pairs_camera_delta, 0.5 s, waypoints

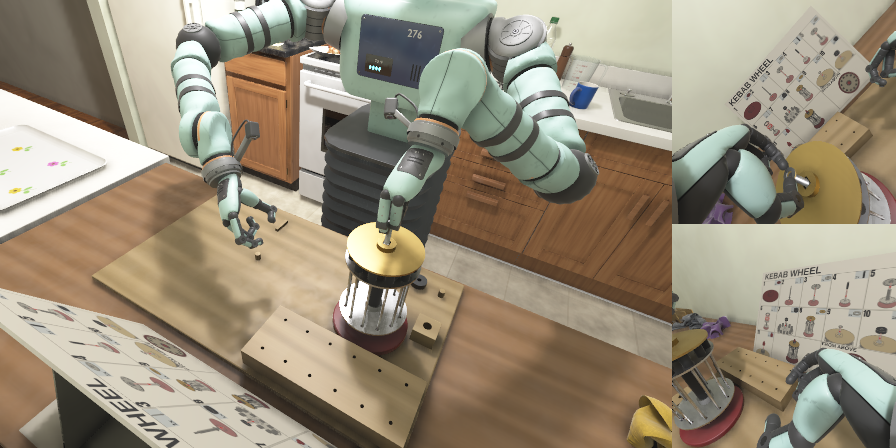R -110 15 595, 73 61 32, -26 67 -69, 26, tips 13 13 91, 14 66 92, 5 37 62. L 76 5 500, -8 77 63, 48 -52 70, 5, tips 14 -26 91, 16 -49 92, 5 -37 55. Base. Camera 541, 7 -78 -62

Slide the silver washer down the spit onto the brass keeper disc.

R: position x=+0 y=+0 z=+1 grip=+1 thumb thumb_x=+0 thumb_y=-1 thumb_z=+0 index index_x=+0 index_y=+0 index_z=+0 middle middle_x=+0 middle_y=+0 middle_z=-1 | L: position x=-1 y=+7 z=+6 rotation rx=-0.1 ry=+0.0 rz=+0.1 grip=-5 thumb thumb_x=+0 thumb_y=-5 thumb_z=-2 index index_x=+1 index_y=+5 index_z=-2 middle middle_x=+0 middle_y=+0 middle_z=+0 | base forward=+0 left=+1 turn_left=+0.0
